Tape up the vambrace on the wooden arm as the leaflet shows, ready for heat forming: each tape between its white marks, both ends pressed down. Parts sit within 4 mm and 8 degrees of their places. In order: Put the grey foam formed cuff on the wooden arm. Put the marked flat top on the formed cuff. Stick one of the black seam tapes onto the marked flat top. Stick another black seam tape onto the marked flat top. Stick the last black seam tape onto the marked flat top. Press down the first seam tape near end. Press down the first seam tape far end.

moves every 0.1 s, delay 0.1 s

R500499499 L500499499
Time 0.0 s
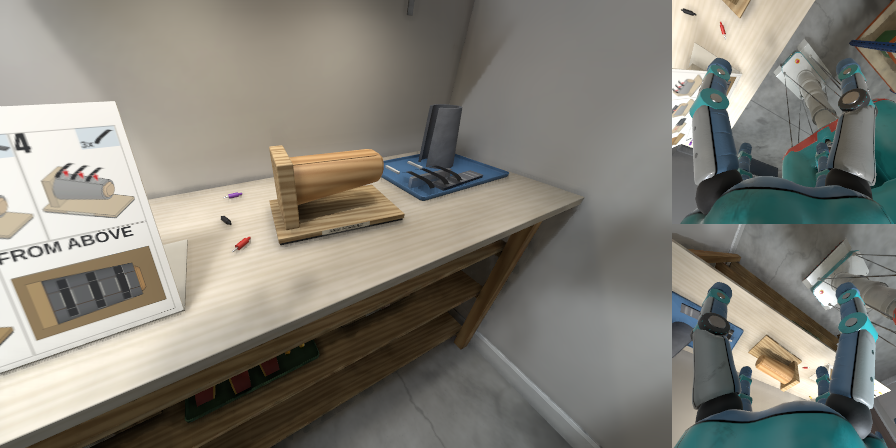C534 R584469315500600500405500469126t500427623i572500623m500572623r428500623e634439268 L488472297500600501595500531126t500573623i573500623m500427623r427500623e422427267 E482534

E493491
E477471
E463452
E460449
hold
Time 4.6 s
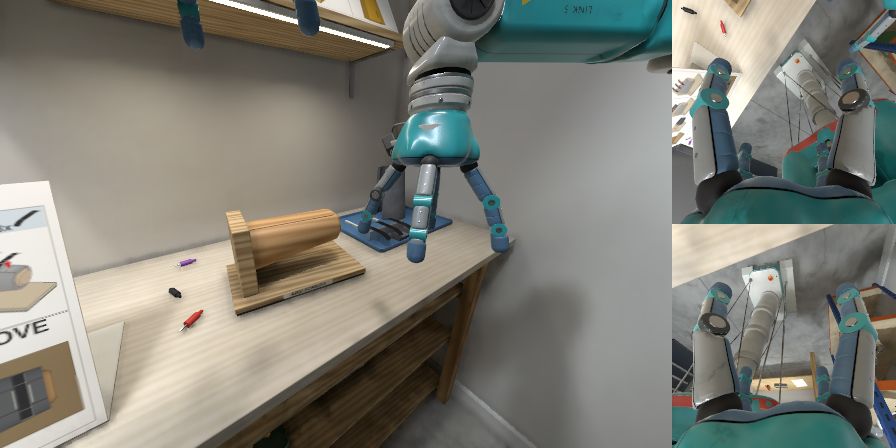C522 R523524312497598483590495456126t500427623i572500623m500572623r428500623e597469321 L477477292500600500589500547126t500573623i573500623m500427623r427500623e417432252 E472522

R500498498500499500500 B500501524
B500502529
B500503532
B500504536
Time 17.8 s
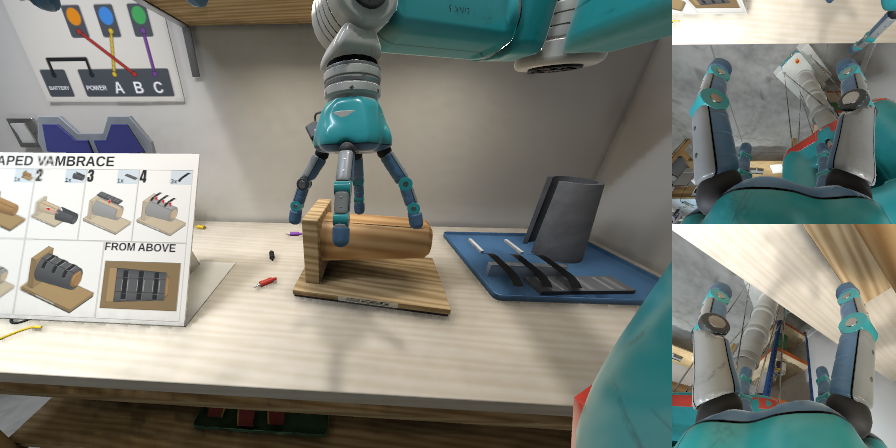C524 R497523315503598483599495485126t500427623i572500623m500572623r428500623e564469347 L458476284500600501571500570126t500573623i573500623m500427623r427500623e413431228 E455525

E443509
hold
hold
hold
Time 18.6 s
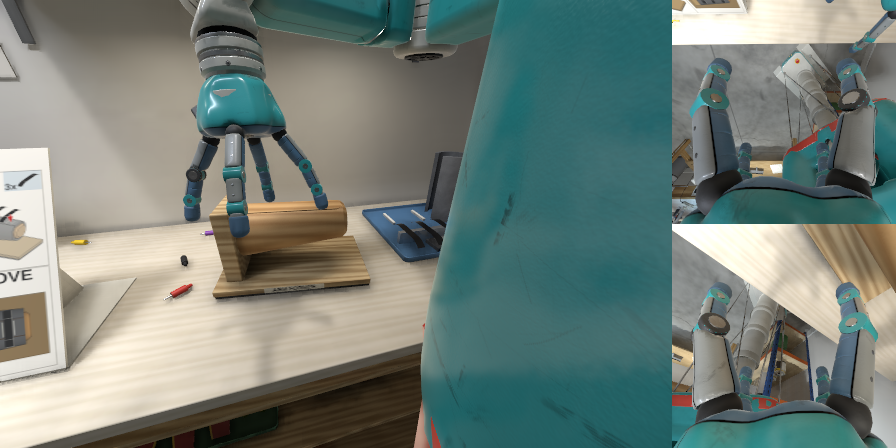C526 R475522313507598484599495510126t500427623i572500623m500572623r428500623e532468360 L445475273499600500551500586126t500573623i573500623m500427623r427500623e415430207 E441527

R519497518501497501500
R530496529501495502500
R538495536502493502500
R543494541502492501500
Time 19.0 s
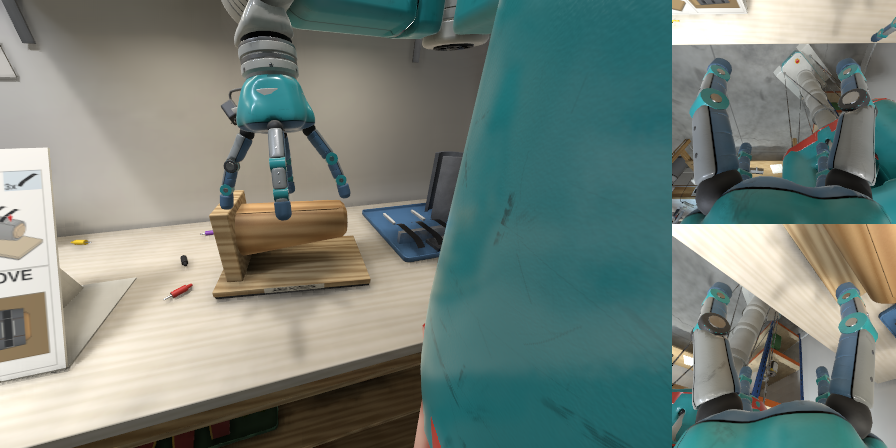C526 R484521322506599486599496516126t500427623i572500623m500572623r428500623e543464361 L445475273500600500551500586126t500573623i573500623m500427623r427500623e415430207 E441527

R544494543502491501500
R544495543502491502500
R545495543502491502500
R545494544502491501500
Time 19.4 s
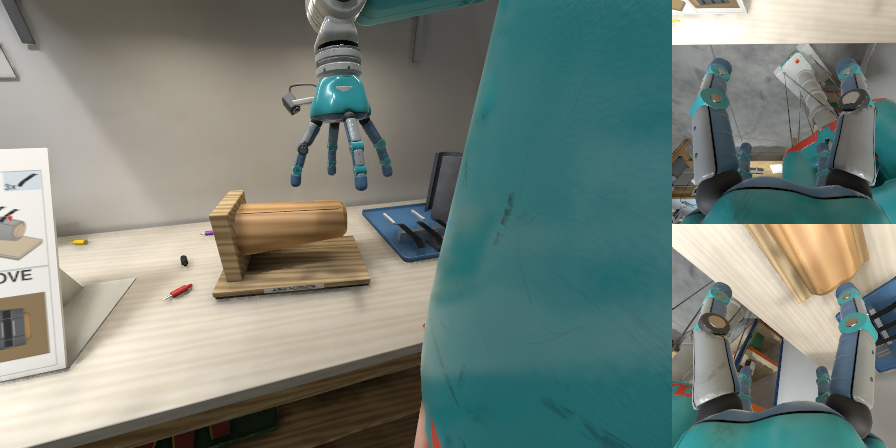C526 R503519341505599489596498528126t500427623i572500623m500572623r428500623e568452354 L445475273500600500551500586126t500573623i573500623m500427623r427500623e415430207 E441527

R544494544502491501500
R544495544502491501500
R544495544502491501500e520482477
R544495544502491501500e516488481
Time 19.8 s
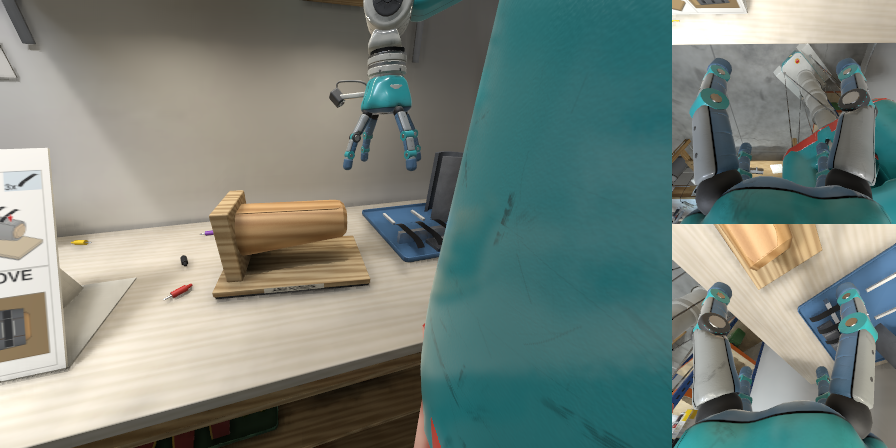C526 R522517360505600493591498540126t500427623i572500623m500572623r428500623e582439342 L445475273499600501551500586126t500573623i573500623m500427623r427500623e415430207 E441527

R544495544503491502500e512491485
R544495543503491501500
R544494544502491501500
R544495544502491501500
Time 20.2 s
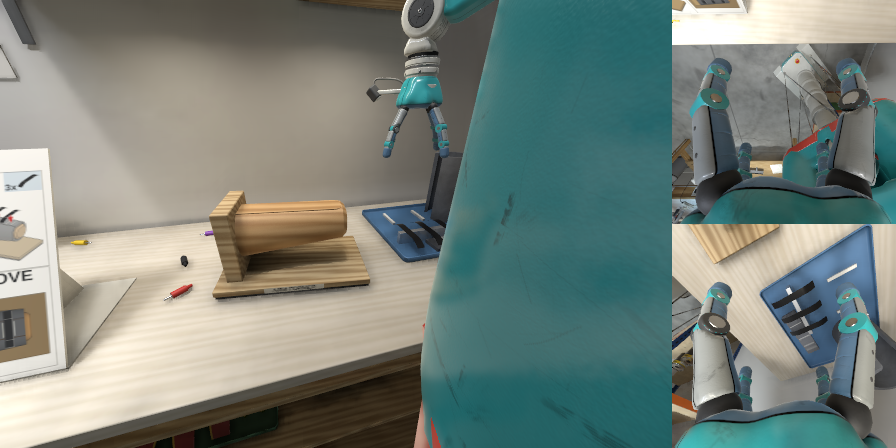C526 R541515379504600497586499552126t500427623i572500623m500572623r428500623e587435335 L445475273499600501551500586126t500573623i573500623m500427623r427500623e415430207 E441527

R545495545503491501500
R545495543503491500500
R545495543502491500500
R544495544502491500500
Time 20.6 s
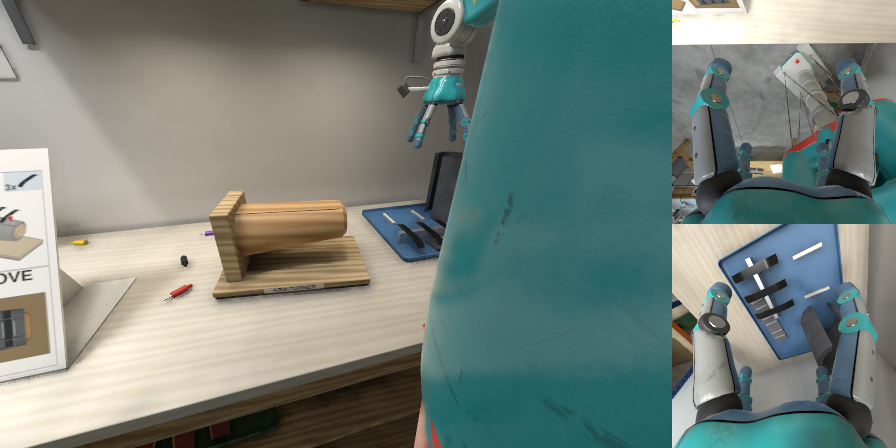C526 R560513398503600500578498562126t500427623i572500623m500572623r428500623e588436335 L445475273499600501551500586126t500573623i573500623m500427623r427500623e415430207 E441527

R544496544503491500500
R542496542503491500500
R538498538503492500500
R525506524502495500500
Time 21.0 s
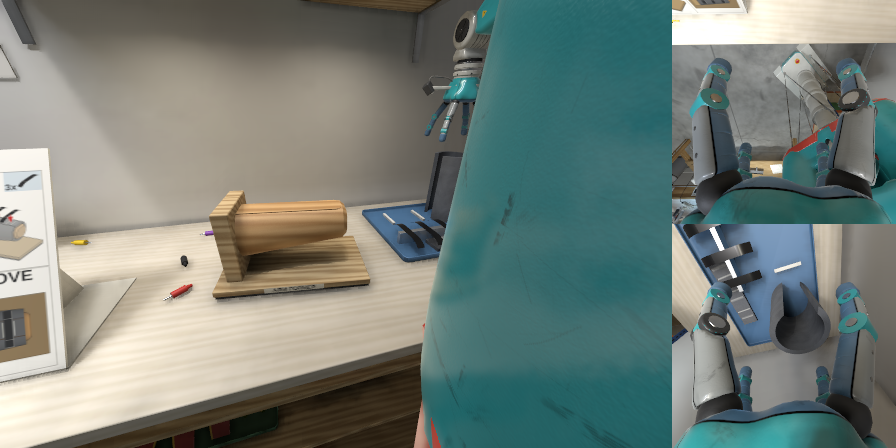C526 R578512416502600504570496572126t500427623i572500623m500572623r428500623e583443342 L445475273499600501551500586126t500573623i573500623m500427623r427500623e415430207 E441527

R512514511
R504510503
hold
hold
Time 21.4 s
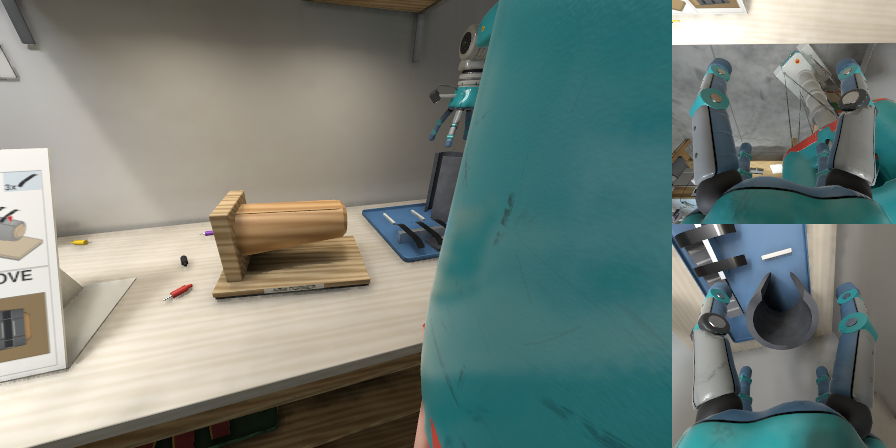C526 R583516421502600505567495574126t500427623i572500623m500572623r428500623e579449347 L445475273499600501551500586126t500573623i573500623m500427623r427500623e415430207 E441527

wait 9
R500499500
R499499500500499500500
R497499501
R495498502500499500500
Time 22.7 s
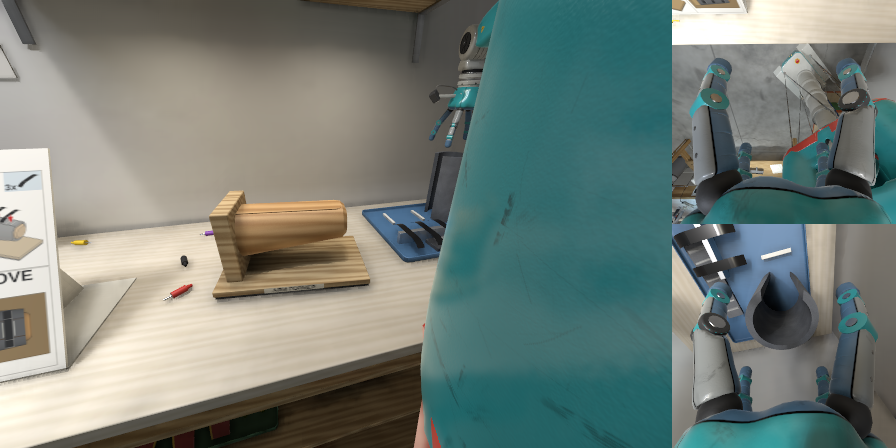C526 R583516421502600505567495574126t500427623i572500623m500572623r428500623e579449347 L445475273499600500551500586126t500573623i573500623m500427623r427500623e415430207 E441527

R493498502500498500500
R492498502500498499500
R492499502500498499500
R491499502500498499500
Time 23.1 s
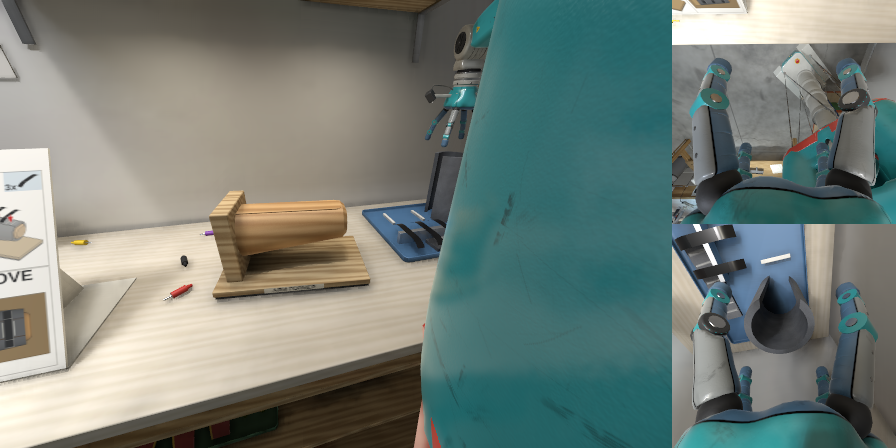C526 R580516422502600505565495576126t500427623i572500623m500572623r428500623e578449348 L445475273499600500551500586126t500573623i573500623m500427623r427500623e415430207 E441527

R490499502500497500500
R490500502500497500500
R490501502500498500500e500507503
R491502501499498500500e500510503
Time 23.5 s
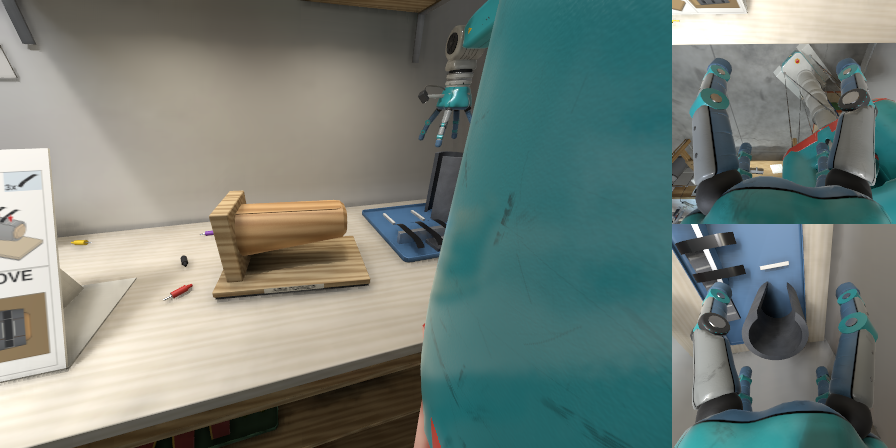C526 R576516423503600505562494578126t500427623i572500623m500572623r428500623e577450349 L445475273499600501551500586126t500573623i573500623m500427623r427500623e415430207 E441527

R492502500499498499500e501510503
R492502500499498500500
R494503500
R495501500e502507501
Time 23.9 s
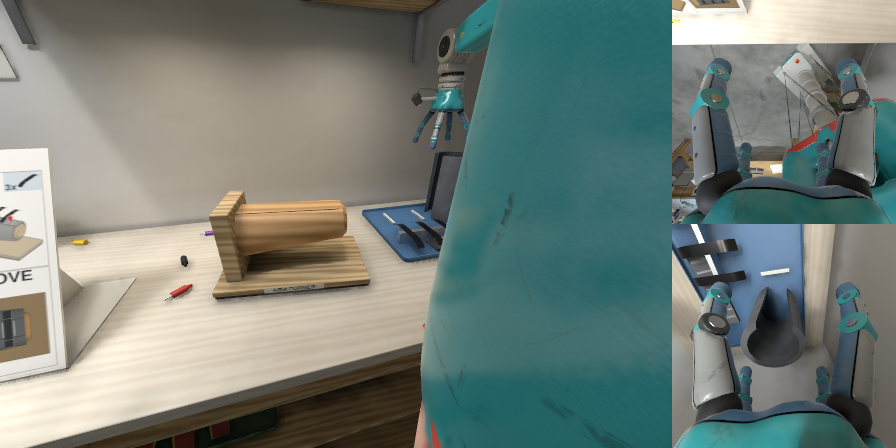C526 R572518423504600503560495580126t500427623i572500623m500572623r428500623e577454350 L445475273499600501551500586126t500573623i573500623m500427623r427500623e415430207 E441527

R497502499e504508500
R501502498499500501500e504508499
R502499498e505507499
R504500497500501501500e507507499
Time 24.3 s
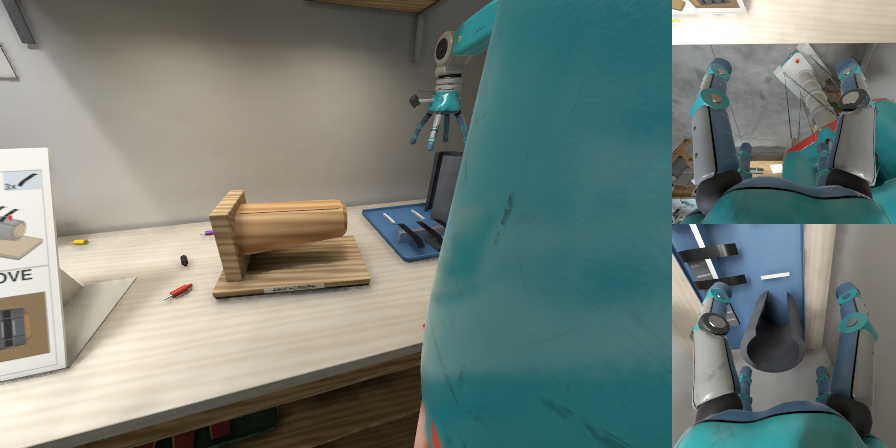C526 R571519423503600503560496580126t500427623i572500623m500572623r428500623e578456350 L445475273499600500551500586126t500573623i573500623m500427623r427500623e415430207 E441527

R506499497500502500500e507506498
R508497498500503500500e506505498
R509497498500503501500e506503497
R510496498501502501500e508503497
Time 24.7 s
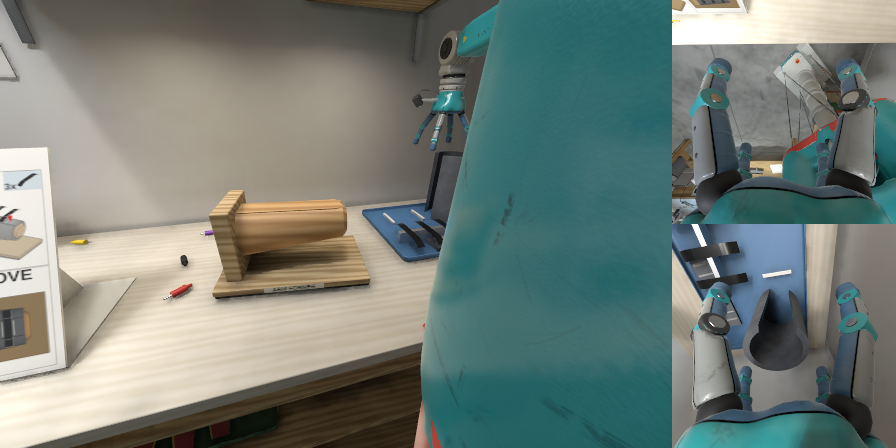C526 R573519422502600503562497579126t500427623i572500623m500572623r428500623e581459349 L445475273499600501551500586126t500573623i573500623m500427623r427500623e415430207 E441527

R511495498501502500500e508503496
R511494498501503500500e507502497
R510494498501503500500e507501496
R510494498501503500500e506501498
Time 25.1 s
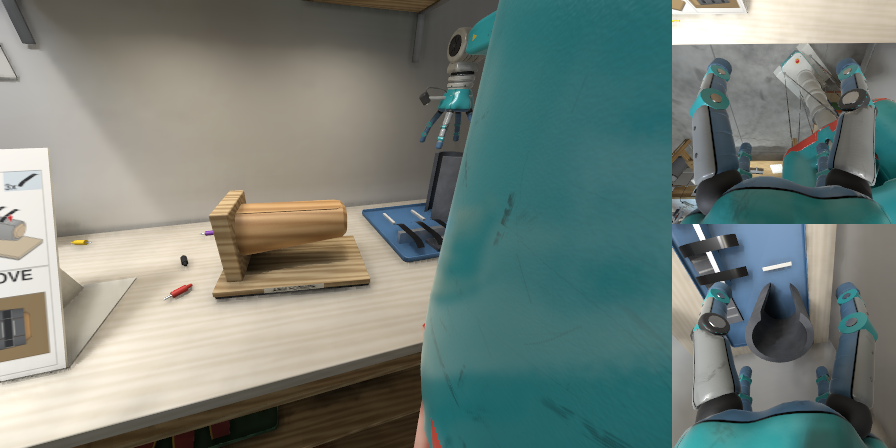C526 R577517422501600504565496576126t500427623i572500623m500572623r428500623e584460348 L445475273499600500551500586126t500573623i573500623m500427623r427500623e415430207 E441527

R510494498
R509495498500502500500
R507496498
R504496499501501500500
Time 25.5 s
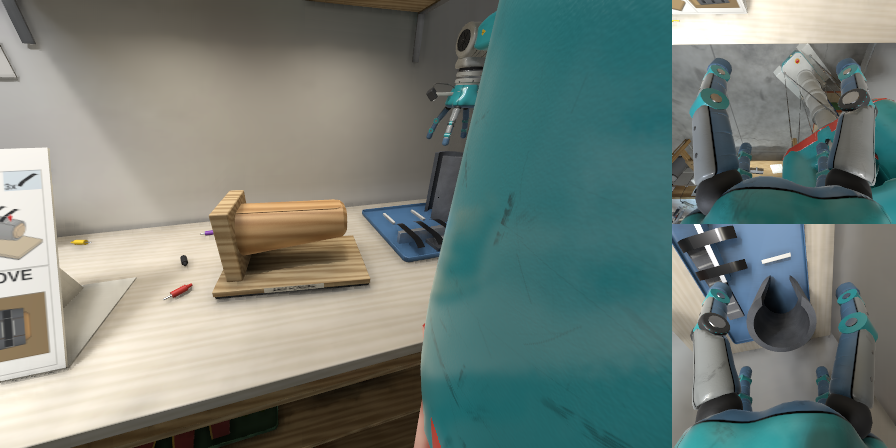C526 R581515421502600504567496574126t500427623i572500623m500572623r428500623e586460346 L445475273499600500551500586126t500573623i573500623m500427623r427500623e415430207 E441527

R503497499
hold
hold
hold
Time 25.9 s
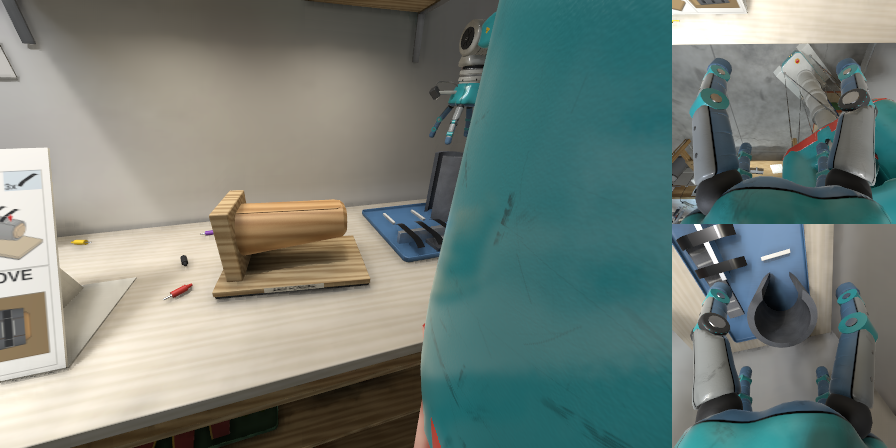C526 R582514421502600505568495573126t500427623i572500623m500572623r428500623e587459346 L445475273499600501551500586126t500573623i573500623m500427623r427500623e415430207 E441527

R500510500t500505500i495500500m500495500r505500500
R499521499
R499528499
R499529499500499500500t500503501i496500501m500496501r504500501
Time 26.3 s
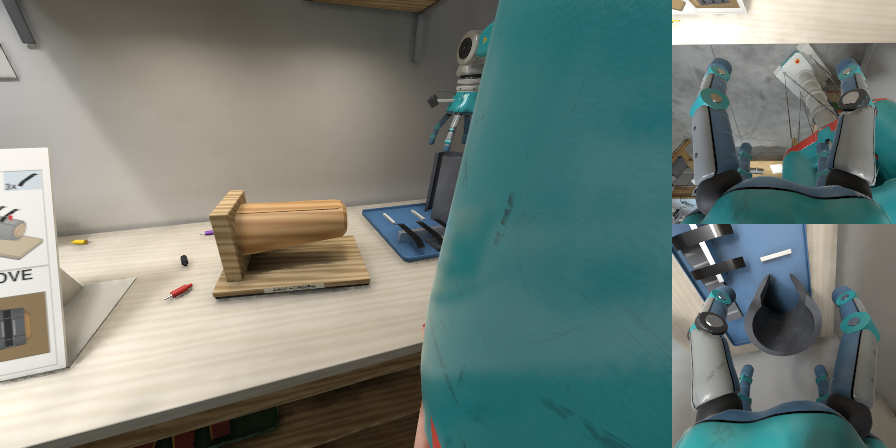C526 R582521421502600505568495573123t500432623i568500624m500568624r432500624e587461346 L445475273499600501551500586126t500573623i573500623m500427623r427500623e415430207 E441527

R500526499t500509502i487500503m500487503r513500503
R500520500t500501501i497500501m500497501r503500501
R501511500t500505501i491500501m500491501r509500501
R501503500t500496499i506500498m500506498r494500498
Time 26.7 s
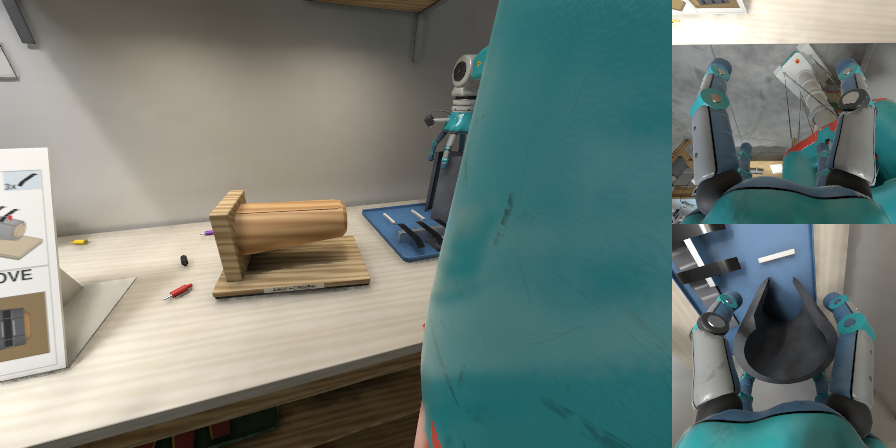C526 R581531420502600505567495574111t500437625i561500625m500561625r439500625e588467346 L445475273499600501551500586126t500573623i573500623m500427623r427500623e415430207 E441527

Rt500497498i506500498m500506498r494500498
R500499499
hold
Rt500506499i497500499m500497499r503500499
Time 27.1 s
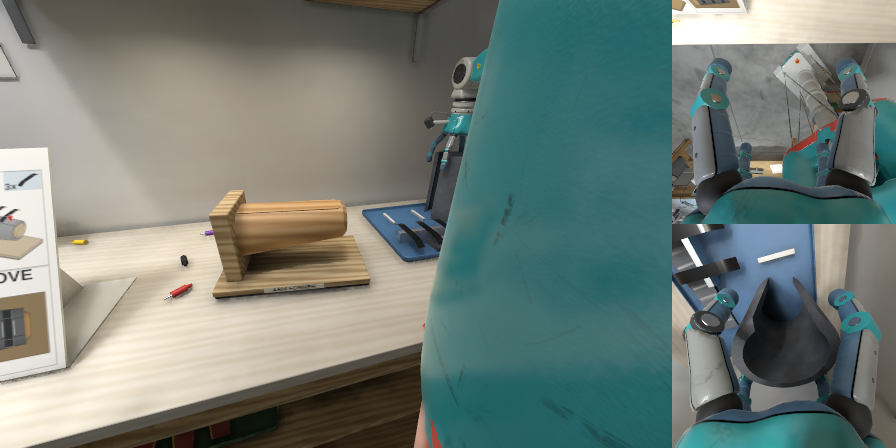C526 R582532420502600505567495574119t500434623i565500624m500566624r435500624e588468346 L445475273499600501551500586126t500573623i573500623m500427623r427500623e415430207 E441527

Rt500514500i489500500m500489500r511500500
Ri489500500m500489500r511500500
Rt500505501i499500500m500499500r501500500
Ri495500501m500495501r505500501
Rt500505501i487500501m500486501r513500501
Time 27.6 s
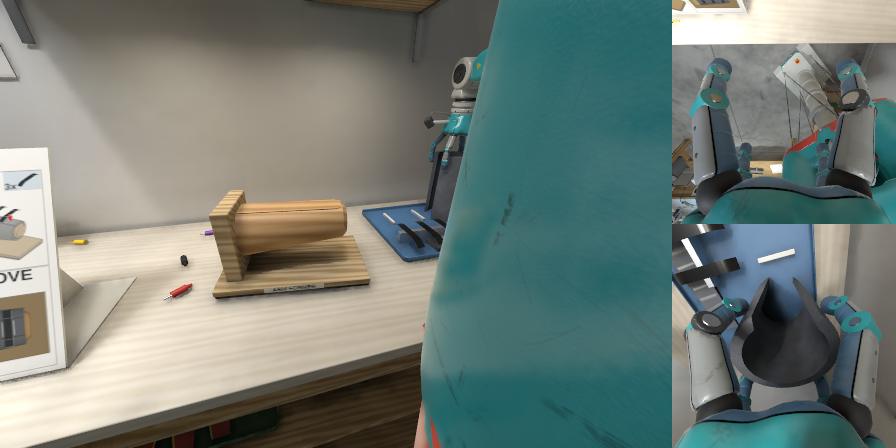C526 R582532420502600505567495574100t500445623i557500623m500558623r443500623e588468346 L445475273499600501551500586126t500573623i573500623m500427623r427500623e415430207 E441527

Rt500513500i477500500m500476500r523500500
hold
R501498500
R501492500
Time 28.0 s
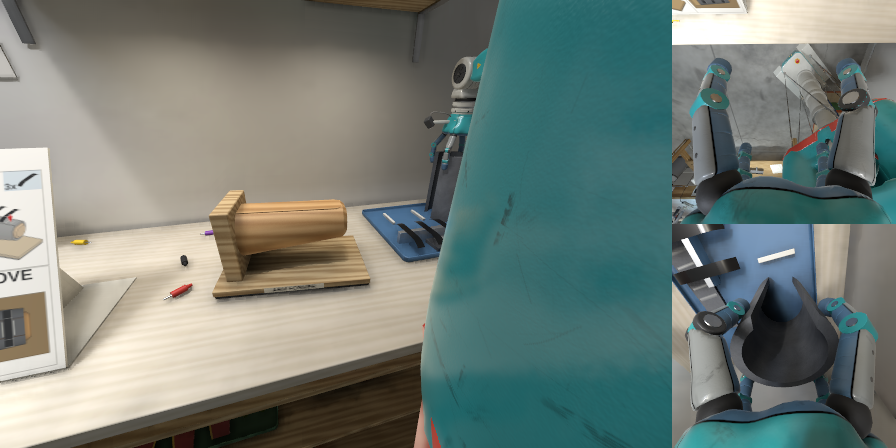C526 R582531420502600505567495574095t500446624i554500624m500555624r446500624e588468346 L445475273499600501551500586126t500573623i573500623m500427623r427500623e415430207 E441527

R500486499
R500484499
R500485499
R500491500
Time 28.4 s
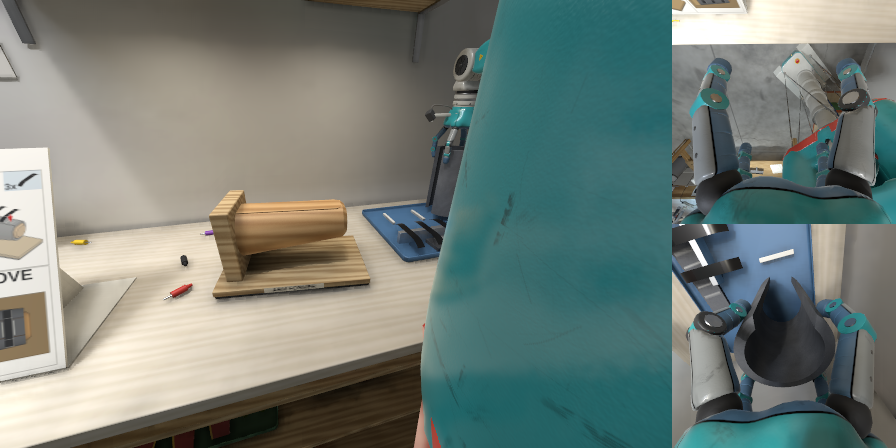C526 R582527420502600505567495574092t500448624i552500624m500553624r447500624e588465346 L445475273499600501551500586126t500573623i573500623m500427623r427500623e415430207 E441527

Ri485500499m500483499r517500499
Rt500508500i486500500m500485500r515500500
Rt500506500i489500500m500488500r512500500
R501498499t500504500i492500500m500491500r509500500
Rt500502500i495499500m500494500r506499500
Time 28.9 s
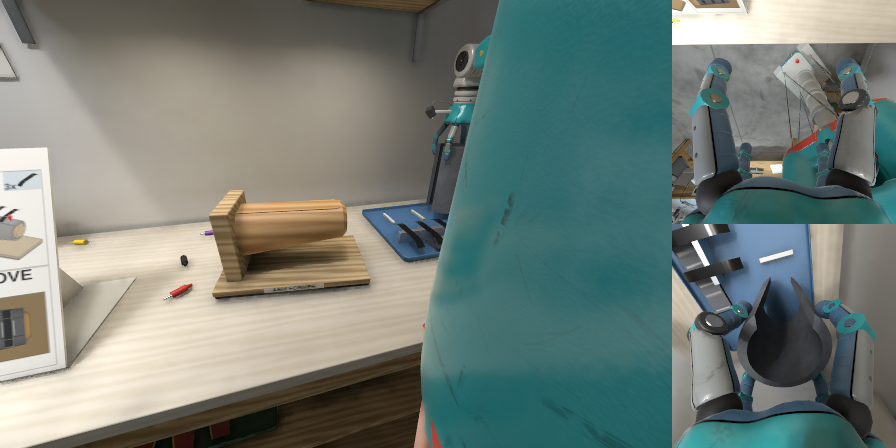C526 R581525420502600505567495574089t500449624i550500624m500552624r449500624e588464346 L445475273499600500551500586126t500573623i573500623m500427623r427500623e415430207 E441527

Rt500500501i497499500m500496500r503499500
R500497500t500499500i500499500m500499500r500499500
R501487500t500498500i501499500m499500500r499499500
R501477498500500501500i502499500r499499500
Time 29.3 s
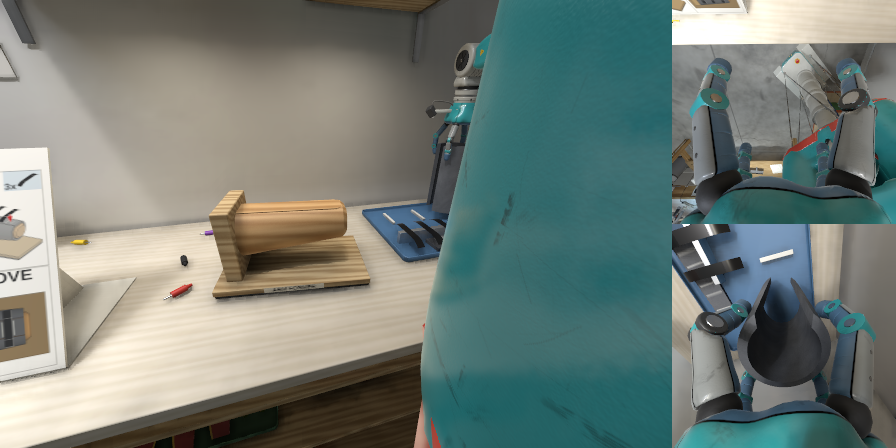C526 R581525420502600505567495574091t500448624i551500624m500552624r448500624e588464346 L445475273499600500551500586126t500573623i573500623m500427623r427500623e415430207 E441527

R497475491499500507500t500506499i492500499m500491499r508500499
R494479484499500512500t500509499i489500499m500488499r512500499
R492482480499500516500t500509499i488500499m500488499r512500499e527512483
R490486474498499521500t500506500i492500500m500492500r509500500e531525478
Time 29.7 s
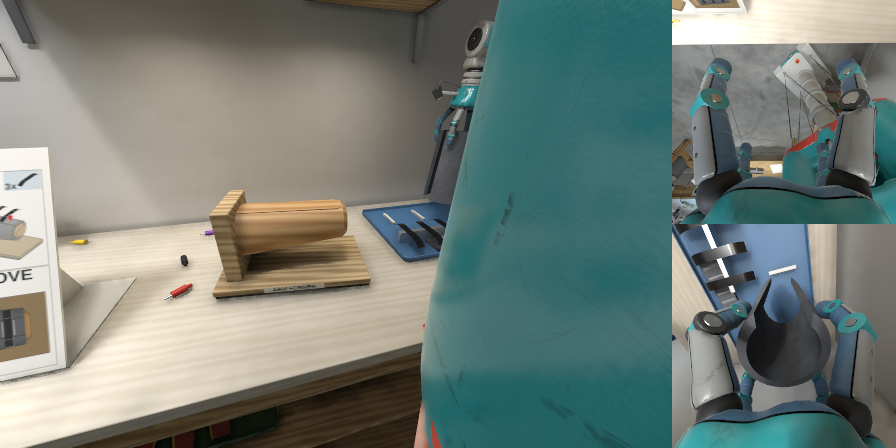C526 R579515416490599504567504574089t500449623i550500624m500551624r449500624e592461343 L445475273499600500551500586126t500573623i573500623m500427623r427500623e415430207 E441527

R487491469498499525500t500503500i495500500m500495500r505500500e532532475
R486497467497499527500t500502500i497500500m500497500r503500500
R485501467497498527500t500501500i499500500m500498500r502500500
R486506467497498527500m500499500r501500500
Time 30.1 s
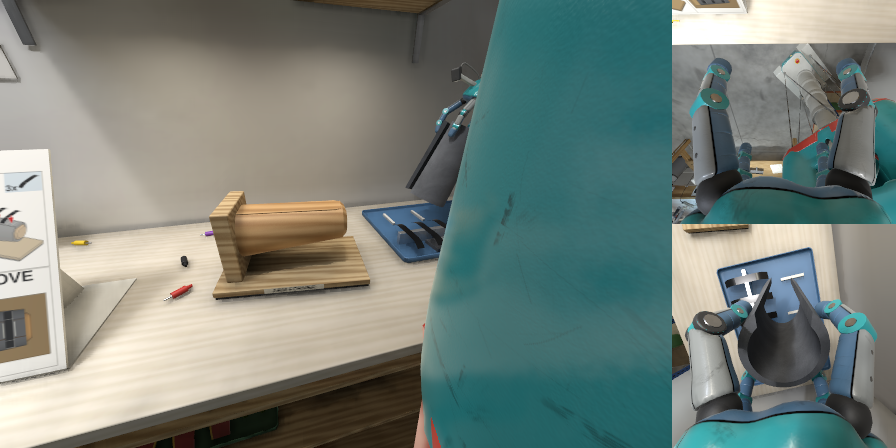C526 R573513403455589501560530574089t500449623i550500624m500551623r449500624e604473333 L445475273499600500551500586126t500573623i573500623m500427623r427500623e415430207 E441527

R486509467497499527500t500501500i500500499m500499500
R485511468497499527500t500499500m500501500r500500499
R485512467497499527500i501500500
R485513468498498527500
